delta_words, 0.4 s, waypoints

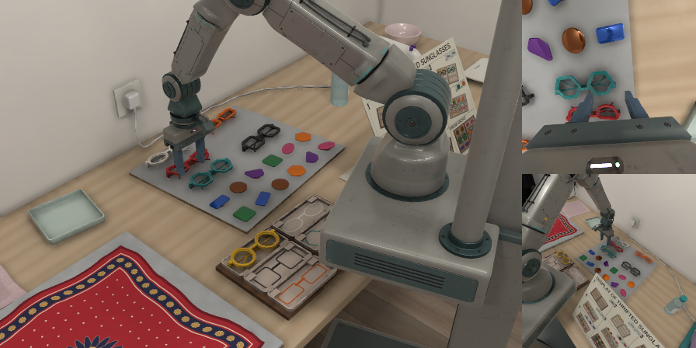R -194 865 1229, 1 100 0, -67 0 -74, 58. Base. Camera 1719, -1 59 81, 100 2 0

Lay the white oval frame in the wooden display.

R left 70 down 11 away 113 tipaway 0 B500500500
